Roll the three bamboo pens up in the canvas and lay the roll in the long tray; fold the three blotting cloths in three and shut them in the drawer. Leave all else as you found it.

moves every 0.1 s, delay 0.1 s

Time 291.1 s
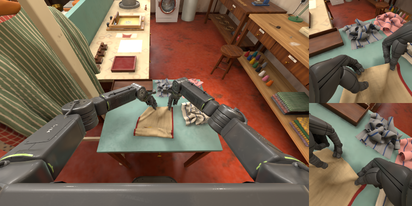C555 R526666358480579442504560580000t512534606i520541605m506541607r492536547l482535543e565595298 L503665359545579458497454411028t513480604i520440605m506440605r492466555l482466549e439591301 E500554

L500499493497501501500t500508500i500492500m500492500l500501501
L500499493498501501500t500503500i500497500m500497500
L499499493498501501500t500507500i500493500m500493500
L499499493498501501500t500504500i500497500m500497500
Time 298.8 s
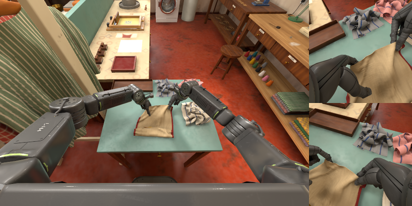C555 R525661357455576453504554584000t512534606i520541605m506541607r492536547l482535543e578601290 L494666351532581451497449414056t513495604i520426605m506426605r492466555l482467550e431588301 E500554

R500502500500497495500 L489498500500502504500
R500502500500497495500 L490498500500503503500
R500502500500497495500 L490498500500503503500
R500502500500497495500 L490498500500503503500
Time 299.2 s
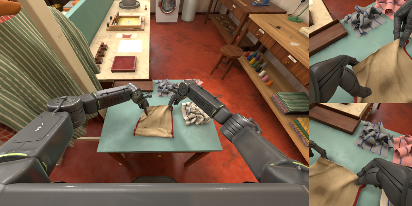C555 R526662357462578451504554584000t512534606i520541605m506541607r492536547l482535543e576600292 L490666351527582450497449414056t513495604i520426605m506426605r492466555l482467550e430587301 E500554

R499502500500497495500 L490498500500502503500
R500502500500497495500 L490498500500502503500
R500502500500497495500 L490498500501502504500
R500502500500497495500 L490498500501502504500
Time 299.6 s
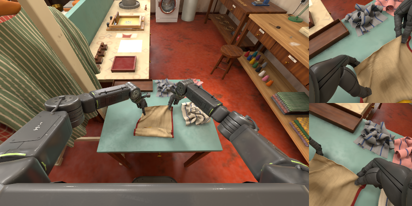C555 R526663357467580450504554584000t512534606i520541605m506541607r492536547l482535543e573599294 L487665351524583449496448414056t513495604i520426605m506426605r492466555l482467550e429586302 E500554

R500502500500497495500 L490498500501502504500
R500502500500497496500 L491498500500502503500
R500501500500498497500 L493498500500502502500
hold
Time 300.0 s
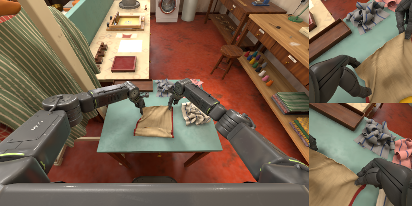C555 R526664358474582448504554584000t512534606i520541605m506541607r492536547l482535543e571598295 L483665352518584449496449414056t513495604i520426605m506426605r492466555l482467550e428585302 E500554

R500500499500499499500 L498499499
hold
hold
hold
